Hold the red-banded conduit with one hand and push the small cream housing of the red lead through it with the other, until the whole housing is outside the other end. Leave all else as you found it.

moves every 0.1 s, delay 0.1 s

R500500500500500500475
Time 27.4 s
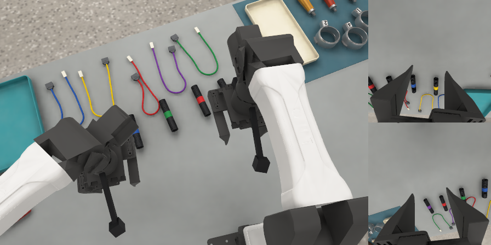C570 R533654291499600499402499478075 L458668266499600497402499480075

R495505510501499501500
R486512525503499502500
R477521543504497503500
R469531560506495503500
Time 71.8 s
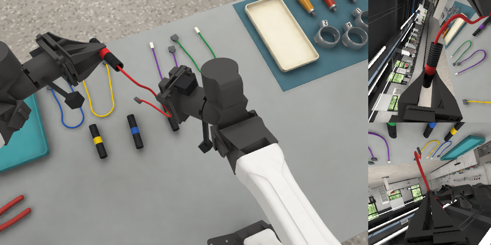C570 R485641311421536550443491418003 L457633337571518568504595470020

hold
hold
hold
hold
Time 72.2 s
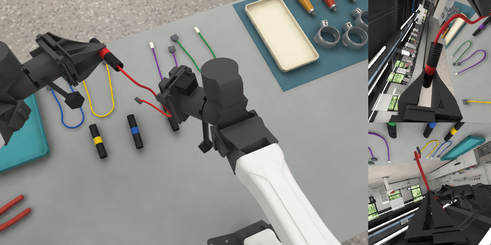C570 R485641311421536550443491418003 L457633337571518568504595470020

hold
hold
hold
hold
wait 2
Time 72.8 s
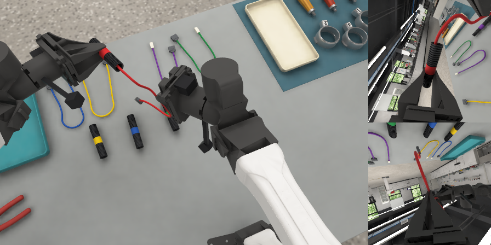C570 R485641311421536550443491418003 L457633337571518568504595470020

hold
hold
hold
hold
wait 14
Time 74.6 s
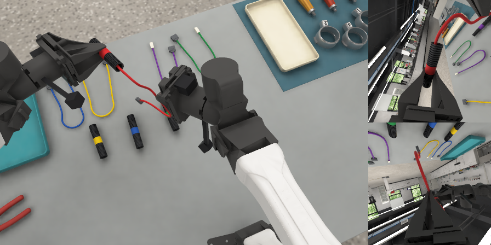C570 R485641311421536550443491418003 L457633337571518568504595470020

hold
hold
R501501503
hold
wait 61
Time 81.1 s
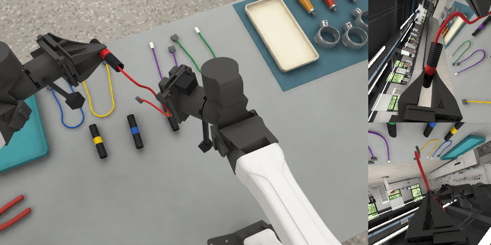C570 R485640311421536550443491418003 L457633336571519568504595470020

hold
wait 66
R499504489498501499500 L500500491500500500500
R497505475497501499500 L499490479503500500500
R495506461 L499487467503500499500
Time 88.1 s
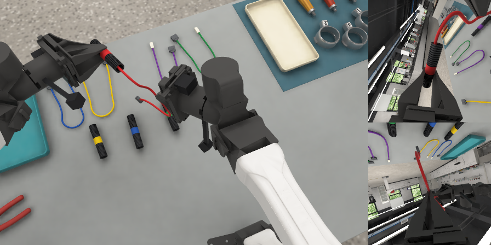C570 R484640310421535550444492418003 L457635336571520567504595468020

R495507449 L498479457504499499500
R496506444 L499469452506499498500
R497505445496503498500 L501466451
R498505448 L501472451
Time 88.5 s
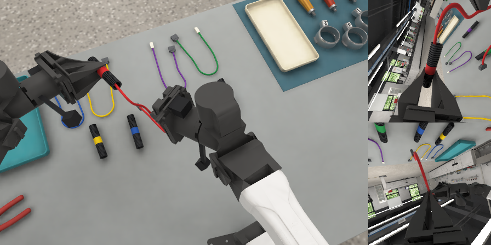C570 R481638296419534549446492416003 L456634324571521567503594467020

R499507450 L500482451
R500510452 L498490452501499499500
R502512455 L498493452499499499500
R504514460495506495500 L498492457499499499500
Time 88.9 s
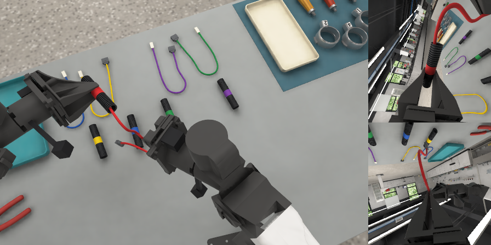C570 R479636282418533547448492415003 L456632311572520567503595468020

R505513468495507495522 L498491463
R507514479 L498494473
hold
R508515498 L500502491497498500500
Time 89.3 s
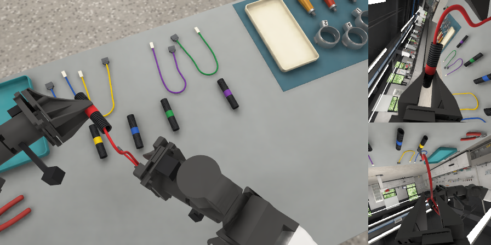C570 R478635272419534548447491416025 L455629301572518567504595471020

hold
hold
R505512498498501497505 L501504495
R507509494499497499500
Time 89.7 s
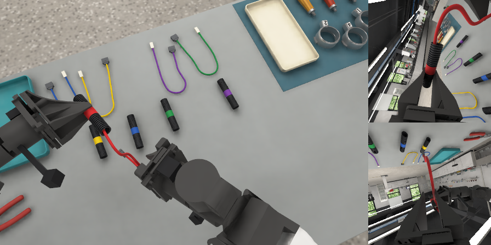C570 R479636273421536550443491418030 L455629301571519568504595470020

R510505491501492502500 L501503496497500500500
R511497489504486506500 L500502500498503501500
R508488489507481510500 L500502504498506502500
R500486489508476512500 L501502505498510503500
